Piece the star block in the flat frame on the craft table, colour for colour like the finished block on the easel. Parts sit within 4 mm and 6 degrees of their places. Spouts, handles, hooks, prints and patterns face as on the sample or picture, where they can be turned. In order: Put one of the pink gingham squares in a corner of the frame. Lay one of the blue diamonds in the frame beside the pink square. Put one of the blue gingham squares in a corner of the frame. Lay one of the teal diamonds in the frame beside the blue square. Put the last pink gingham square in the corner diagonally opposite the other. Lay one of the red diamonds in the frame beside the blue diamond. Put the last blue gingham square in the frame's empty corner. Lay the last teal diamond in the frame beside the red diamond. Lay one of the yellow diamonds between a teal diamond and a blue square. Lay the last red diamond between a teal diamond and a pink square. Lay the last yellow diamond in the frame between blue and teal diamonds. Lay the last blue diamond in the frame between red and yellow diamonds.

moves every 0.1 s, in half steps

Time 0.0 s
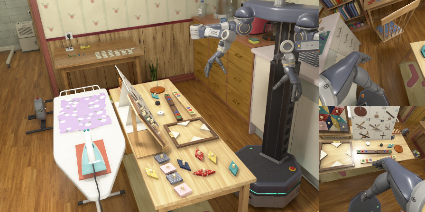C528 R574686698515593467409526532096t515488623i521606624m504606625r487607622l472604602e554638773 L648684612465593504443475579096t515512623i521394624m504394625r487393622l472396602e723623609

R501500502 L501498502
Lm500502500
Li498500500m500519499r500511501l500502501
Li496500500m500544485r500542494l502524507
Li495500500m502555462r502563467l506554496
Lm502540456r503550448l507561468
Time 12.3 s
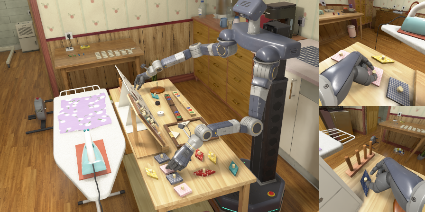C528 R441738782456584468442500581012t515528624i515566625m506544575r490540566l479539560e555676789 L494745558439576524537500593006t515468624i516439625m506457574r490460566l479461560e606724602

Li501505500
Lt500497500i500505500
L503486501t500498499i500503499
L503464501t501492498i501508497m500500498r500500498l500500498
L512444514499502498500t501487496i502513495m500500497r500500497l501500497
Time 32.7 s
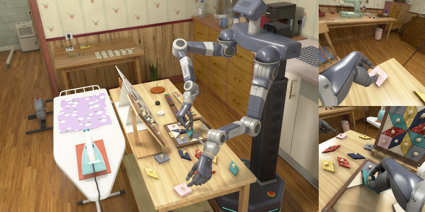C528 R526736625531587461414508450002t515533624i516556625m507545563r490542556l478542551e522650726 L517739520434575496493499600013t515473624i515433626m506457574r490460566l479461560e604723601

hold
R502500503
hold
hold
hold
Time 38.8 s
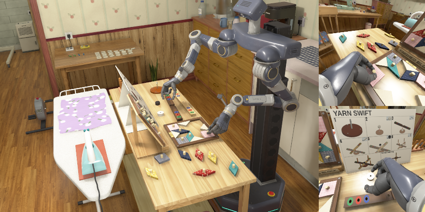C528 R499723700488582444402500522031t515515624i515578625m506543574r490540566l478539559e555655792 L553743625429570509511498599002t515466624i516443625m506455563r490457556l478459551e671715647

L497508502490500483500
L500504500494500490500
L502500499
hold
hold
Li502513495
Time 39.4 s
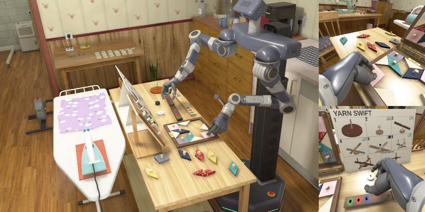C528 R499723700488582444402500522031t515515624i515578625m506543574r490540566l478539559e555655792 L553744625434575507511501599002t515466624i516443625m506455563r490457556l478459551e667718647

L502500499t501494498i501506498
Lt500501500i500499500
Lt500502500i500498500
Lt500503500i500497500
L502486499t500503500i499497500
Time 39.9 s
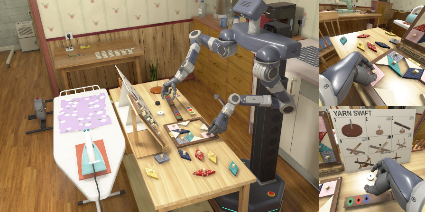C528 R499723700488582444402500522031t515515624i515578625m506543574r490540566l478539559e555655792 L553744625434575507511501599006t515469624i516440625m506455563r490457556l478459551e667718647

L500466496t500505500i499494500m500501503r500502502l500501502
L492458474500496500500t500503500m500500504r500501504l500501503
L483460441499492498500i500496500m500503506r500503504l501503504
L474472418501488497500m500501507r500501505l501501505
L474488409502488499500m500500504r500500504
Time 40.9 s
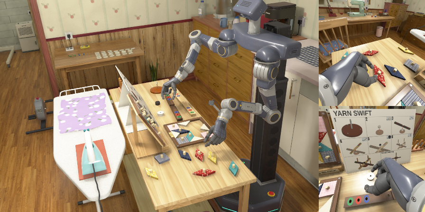C528 R499723700487582444403500522031t515515624i515578625m506543574r490540566l478539559e555655792 L545734584436577495492500600013t515472624i515434625m507456574r490460566l478461560e643729641

L509500403500488500500m500500501
L508500401500488500500
L508500401501486497500
L505502407501488497500
L502506414500488500500
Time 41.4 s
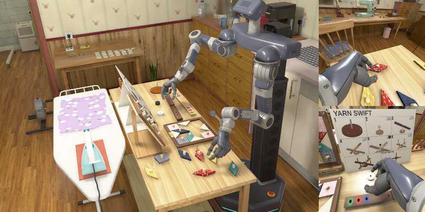C528 R499723700488582444402500522031t515515624i515578625m506543574r490540566l478539559e555655792 L546735557438578488481500598012t515472624i515434625m507457574r490460566l478461560e631732632

L495514434500490500500
L489520460
L489516481498498501500
L497506495498498501500
hold
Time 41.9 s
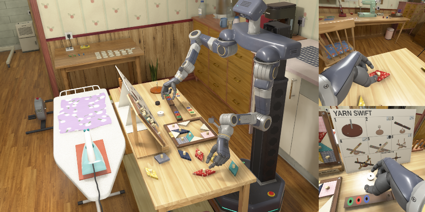C528 R499723700488582444402500522031t515515624i515578625m506543574r490540566l478539559e555655792 L544739548438577485477500597012t515472624i515434625m507457574r490460566l478461560e626732626

hold
hold
L497504499
L489516497
L481526495
L481528495
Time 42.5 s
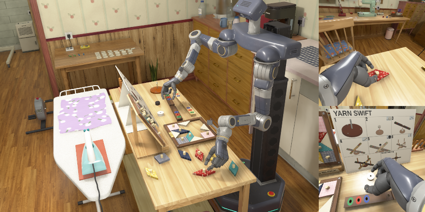C528 R499723700488582444402500522031t515515624i515578625m506543574r490540566l478539559e555655792 L541742548439578485477500597012t515472624i515434625m507457574r490460566l478461560e626732626

L484524495t500496500i500505500
L489514497
L495506498i500505500
Lt500497500i500506500
Lt500497500
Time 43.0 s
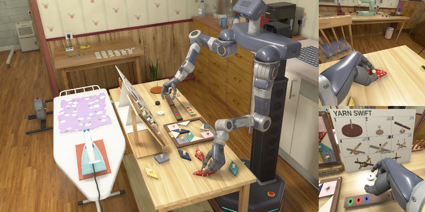C528 R499723700488582444402500522031t515515624i515578625m506543574r490540566l478539559e555655792 L538746547438577485477500597005t515468624i515440626m507457574r490460566l478461560e624732625

Li501506500
L503494501t501500500i500503499
L503474501t501495498i501508497m500500499r500500499l500500499
L499452507500504500500t501489497i502512495m500500497r500500497l501500497
L494440531499514498500t501486496i502514495
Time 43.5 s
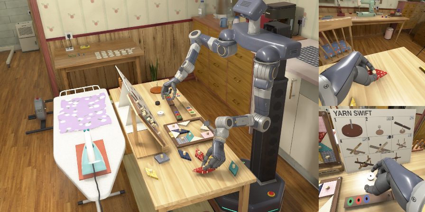C528 R499723700488582444402500522031t515515624i515578625m506543574r490540566l478539559e555655792 L538741548438577486478500598003t515468624i516444625m507457573r490460565l479461559e623732624

L490442559498522497500m500500497r500500497l501499497
L486464584500526496500m500500497r500500497l501500497
L484484597500526496500m500500497r500500497l500500498
L483494599499526498500m500500497r500500497l500500498
L483498599499526498500
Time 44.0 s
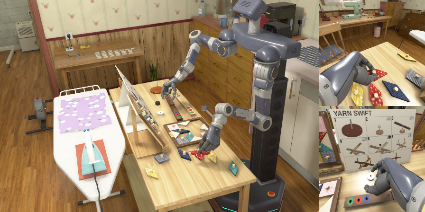C528 R499723700488582444402500522031t515515624i515578625m506543574r490540566l478539559e555655792 L534732571439580499501502600002t515468624i516444625m507456568r490460560l479461554e627732628

L482500598499526498500t502486496m500500497r500499497l500499498
L482500598498526497500
L480500599498526497500m500500497l500499498
L481498600501526497500m500500497r499499499
L483500599501526497500
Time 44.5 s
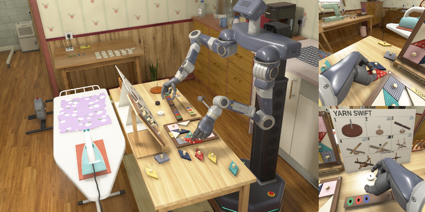C528 R499723700488582444402500522031t515515624i515578625m506543574r490540566l478539559e555655792 L528732600443581513526503597002t515467624i516444625m507456564r490459557l478459552e632732630

L482500598499526498500m500499498r499499499l500499499
L482498598498528497500
L481498600500528496500
L481500600501526497500r500499499
L482502598499526498500
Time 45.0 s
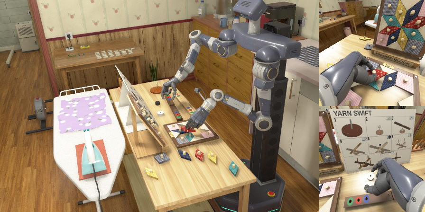C528 R499723700488582444402500522031t515515624i515578625m506543574r490540566l478539559e555655792 L523732628451583525549503587003t515467624i516444625m507455562r490458556l478458551e629732627

L482504590499524498500
L485512580501522497500
L491522553501516497500
L495526528499508498500
L500518509500504500500
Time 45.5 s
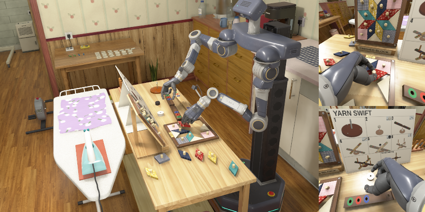C528 R499723700488582444402500522031t515515624i515578625m506543574r490540566l478539559e555655792 L520737647458585532563502577003t515467624i516444625m507455562r490457556l478458551e623732625

L503504501
hold
L502498499
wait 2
L502500499
L502506496499498503500
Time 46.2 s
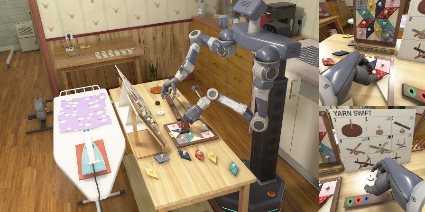C528 R499723700488582444402500522031t515515624i515578625m506543574r490540566l478539559e555655792 L520738648458585533564502577003t515467624i516444625m507455562r490457556l478458551e624732625

L502510496500496504500
L501510502
L498508505
L495506507498500501500
L495506507
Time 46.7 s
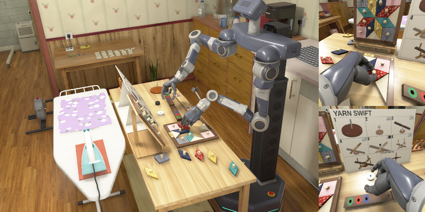C528 R499723700488582444402500522031t515515624i515578625m506543574r490540566l478539559e555655792 L519741648456584531563504578003t515467624i516444625m507455562r490457556l478458551e625732625

L499508503504500502500
L503512498507500505500
L506514494512500509500
L506514494514500513500
L505508497509500508500
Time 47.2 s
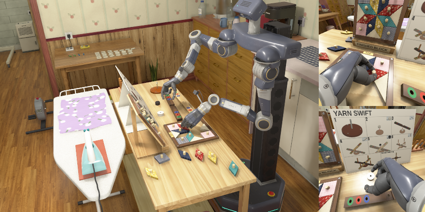C528 R499723700488582444402500522031t515515624i515578625m506543574r490540566l478539559e555655792 L519744648451578538562502578003t515467624i516444625m507455562r490457556l478458551e632732628

hold
L502500499501500502500
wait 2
Lt501491497i502510496
Lt500497499i500503499
Lt500501500i500499500
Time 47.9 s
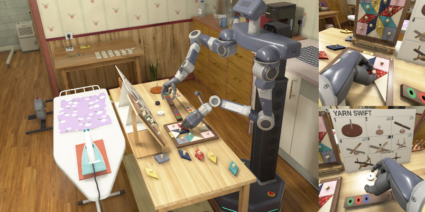C528 R499723700488582444402500522031t515515624i515578625m506543574r490540566l478539559e555655792 L519744648449577539562501578003t515467624i516444625m507455562r490457556l478458551e634732628

Lt500502500i500498500
L502494499t500503500i500497500
L501476497t500504500i499495500m500500501r500500501
L498460488t500505500i499492500m500500502r500503503l500501501
L489458456500498500500t500502500m500501507r500502506l501502505
L481466426500494500500m500501504r500501504l500502504
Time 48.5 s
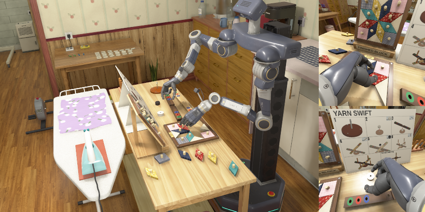C528 R499723700488582444402500522031t515515624i515578625m506543574r490540566l478539559e555655792 L518737644449577539562501579013t515473624i515435626m507456565r490460559l478459552e630732627

L475480411500494500500m499501507r500500503l500500504
L474492405501494502500m499500505r500499504l500501504
L474498405501494502500m500500505l501501504
L474498405500494500500r500500502
L474500405500494500500m500500502r500500502
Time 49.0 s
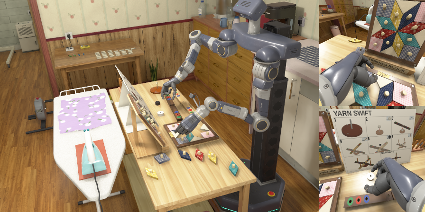C528 R499723700488582444402500522031t515515624i515578625m506543574r490540566l478539559e555655792 L509735618447577536557501582013t515473624i515433626m507457573r490459565l479461559e623732624

L474500405501494502500
L474498405501494502500r500501501
L474498405500494500500
L474498405500494500500
L473500407500494500500
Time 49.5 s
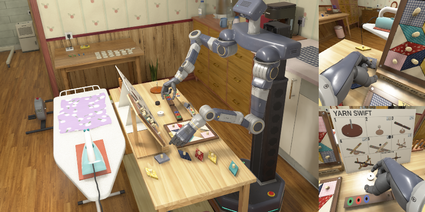C528 R499723700488582444402500522031t515515624i515578625m506543574r490540566l478539559e555655792 L501735592445576534553500585013t515473624i515433626m506457574r490460566l479461559e612729616

L472506415500494500500
L471510429501494502500
L474516457
L478520485500498500500
L487512498
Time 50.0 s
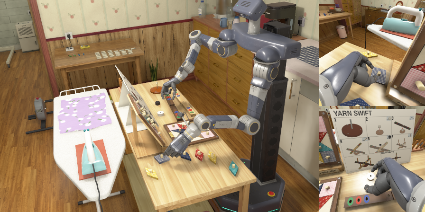C528 R499723700488582444402500522031t515515624i515578625m506543574r490540566l478539559e555655792 L493738576444576533550500587013t515473624i515433626m506457574r490460566l479461559e605726609

hold
L503500501
hold
hold
hold
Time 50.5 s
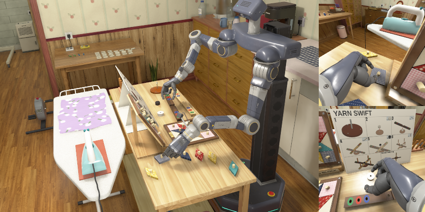C528 R499723700488582444402500522031t515515624i515578625m506543574r490540566l478539559e555655792 L492739576444576532550500587013t515473624i515433626m506457574r490460566l479461559e604726609

L498506504
L487518510
L482526513500498500500
L481526511i500502500
L486520508t500496500i500506500
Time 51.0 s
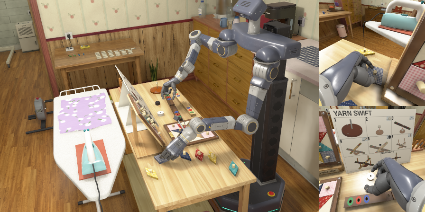C528 R499723700488582444402500522031t515515624i515578625m506543574r490540566l478539559e555655792 L488744579443576532549500587013t515473624i515433626m506457574r490460566l479461559e603725610

L495510503
L499502503t500496500i501506499
Lt500497500i501506500
Lt500497500i501505500
Lt500497500i500505500
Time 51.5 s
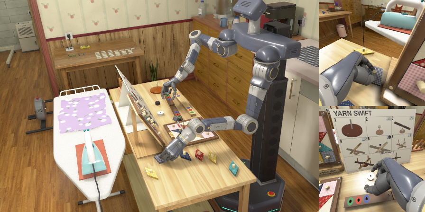C528 R499723700488582444402500522031t515515624i515578625m506543574r490540566l478539559e555655792 L487746579443576532549500587004t515468624i516442626m506457574r490460566l479461559e603725610

L502484499i500503499
L502462499t500493498i501508497m500500498r500499498l500499499
L520442503498502501500t501487496i502513495m500500497r500500497l501500497
L551434508497504502500t501486495i502513494m500500497r500500497l501500497
L576450517497506502500t501485496i502514495m500500497r500500497l501499497
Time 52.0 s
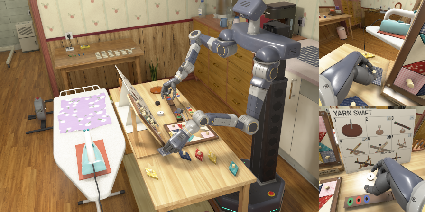C528 R498723700488582444402500522031t515515624i515578625m506543574r490540566l478539559e555655792 L492735580443576532550501587002t515467624i516444625m506457572r490460563l479461557e604726611

L592476528497506502500m500500497r500500497l501499498
L589494548498506501500m500500497r500500497l500500498
L576500569498506501500t502486495m500500497r500500497l500500498
L560502586497506502500
L549502594497506502500m500500497r500499497l500499498
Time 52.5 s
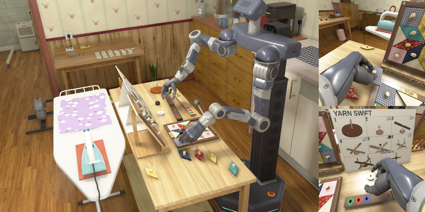C528 R499723700488582444402500522031t515515624i515578625m506543574r490540566l478539559e555655792 L515732598444576532555505583002t515466624i516443626m506456567r490460559l479460553e623732624

L543500600497508499500
L543500600497506499500m500500497l500499498
L542500598498506501500
L542500598498506501500m500499498r500499499l500499499
L542500598497506502500
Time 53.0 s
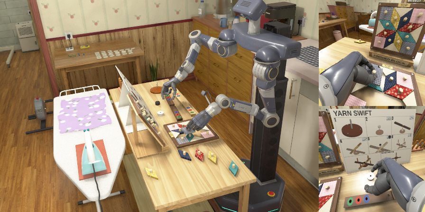C528 R499723700488582444402500522031t515515624i515578625m506543574r490540566l478539559e555655792 L526732626445577533559508580002t515466624i516443626m506455564r490459556l478459551e640731634

L541500596497506502500
L541500596498506501500r499498499
L541500596498506501500
L540504595497506502500
L538510587497506502500
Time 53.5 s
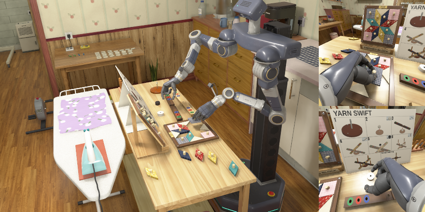C528 R499723700488582444402500522031t515515624i515578625m506543574r490540566l478539559e555655792 L538733653445577533563512577002t515466624i516443626m506455563r490457556l478458551e652728635

L529518567
L518528540500504500500
L510524517
L505510504
hold
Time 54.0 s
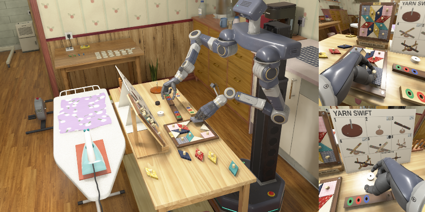C528 R499723700488582444402500522031t515515624i515578625m506543574r490540566l478539559e555655792 L541738661446577534565512575002t515466624i516443626m506455563r490457556l478458551e655726634

hold
hold
L502500496
L502506495
L502512496498500501500
L504512500
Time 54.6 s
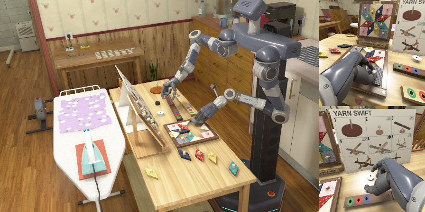C528 R499723700488582444402500522031t515515624i515578625m506543574r490540566l478539559e555655792 L541739660446577534565513575002t515466624i516443626m506455563r490457556l478458551e656726634

L505508502
L504504502
L505504504
L503510501503500498500
L501514497507500496500
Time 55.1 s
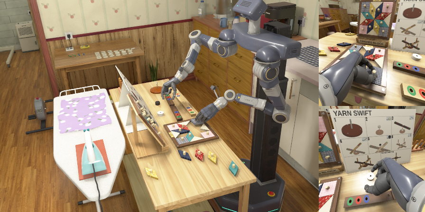C528 R499723700488582444402500522031t515515624i515578625m506543574r490540566l478539559e555655792 L541742661447577535565511575002t515466624i516443626m506455563r490457556l478458551e657725634

L499514494515500494500
L501510493518500492500
L502504495510500494500
hold
L502500499
hold
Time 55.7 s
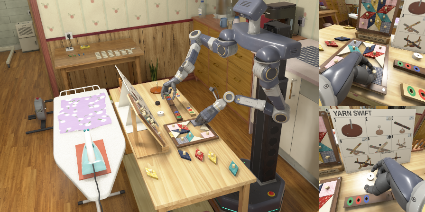C528 R499723700488582444402500522031t515515624i515578625m506543574r490540566l478539559e555655792 L541744660450576542565501576003t515467624i516443625m506455563r490457556l478458551e657725635

hold
Lt501490497i502510496
L502502499t500497499i500503499
Lt500501500i500499500
Lt500502500i500498500
L502496499t500503500i500497500
L502474496t500504500i499495500m500500501
L505454484501498502500t500506500i499492500m500499503r500501502l500501501
L508456449500494500500t500502500m500500505r500502506l501502505
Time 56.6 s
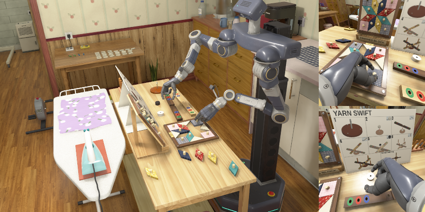C528 R499723700488582444402500522031t515515624i515578625m506543574r490540566l478539559e555655792 L541739659450576541565501576011t515472624i515437626m507455564r490457556l478458551e656726635

L512468415499490498500m500501505r500502504l500502504
L514484400502488499500i500499500r500501506l501501506
L514494395502488499500m500502505r500501505
L514498395499488498500r500501505l501500504
L516498394497488499500r500500502
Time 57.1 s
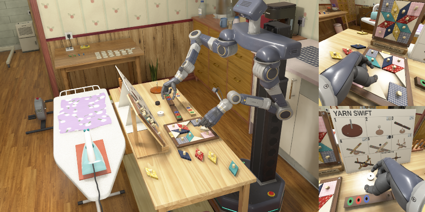C528 R499723700488582444402500522031t515515624i515578625m506543574r490540566l478539559e555655792 L544735632447577536556500583012t515473624i515433626m507457572r490460565l479461559e661723640

L516498394498488501500m500499502r500500501
L516500394500488500500
L521500396499488498500
L530500398499488498500
L539500402499488498500
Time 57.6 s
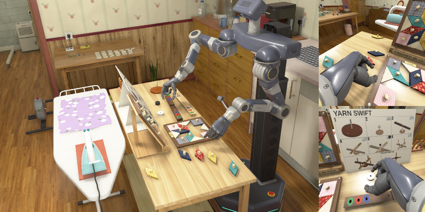C528 R499723700488582444402500522031t515515624i515578625m506543574r490540566l478539559e555655792 L549735603444578530547500588013t515473624i515433626m507456574r490460566l479461559e656724644

L546498407499486498500
L555500411499486498500
L561500413500488500500
L562500414500488500500
L562500414499488498500
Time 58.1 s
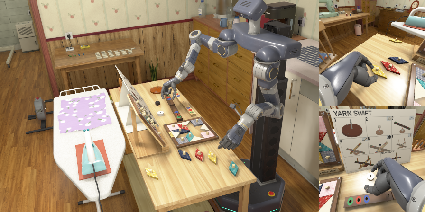C528 R499723700488582444402500522031t515515624i515578625m506543574r490540566l478539559e555655792 L564735578442578522536500593013t515473624i515433626m507456574r490460566l479461559e649727646

L564498413499488498500
L563500416499488498500
L558504419499488498500
L546508428499490498500
L527518450499494498500
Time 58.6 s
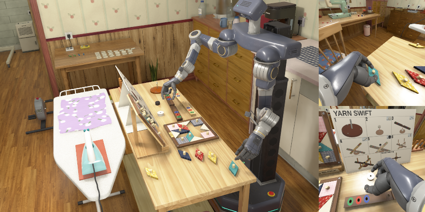C528 R499723700488582444402500522031t515515624i515578625m506543574r490540566l478539559e555655792 L579736555441579516526500597013t515473624i515433626m507456574r490460566l479461560e633731639

L508522473500496500500
L500514488
hold
hold
hold
hold
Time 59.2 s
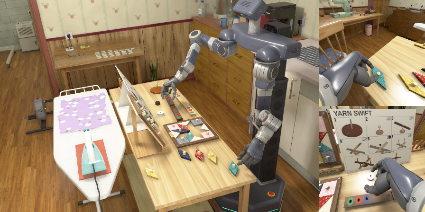C528 R499723700488582444402500522031t515515624i515578625m506543574r490540566l478539559e555655792 L580739551441579515524500597013t515473624i515433626m507456574r490460566l479461560e632731637

L500502500
L490514503
L482528505
L481530506
L484524504t499496500i500506500
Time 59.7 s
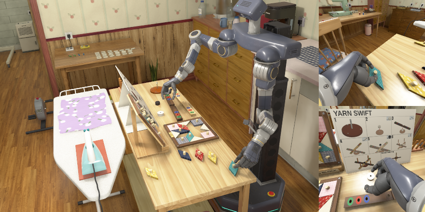C528 R499723700488582444402500522031t515515624i515578625m506543574r490540566l478539559e555655792 L576744552441579515524500597013t515472624i515434626m507456574r490460566l479461560e635731639

L489516501
L497508502t500496500i501506500
L501502502t501496500i501506500
Lt500496500i500506500
Lt500496500i500506500
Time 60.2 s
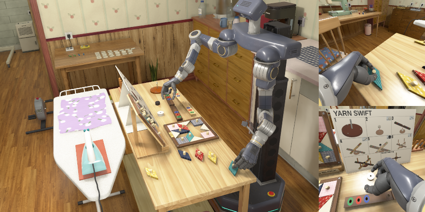C528 R499723700488582444402500522031t515515624i515578625m506543574r490540566l478539559e555655792 L575746552441579515524500597004t515467625i516442626m507456574r490460566l479461560e636731640

L502494499t500497499i500505498
L500476500t501492497i502510496m500500498r500500498l500500498
L496454505t502486495i503514494m500500497r500500497
L482442524499500498500m500500497l501500497
L462442547497500499500t501486496i502514495m500500497r500500497
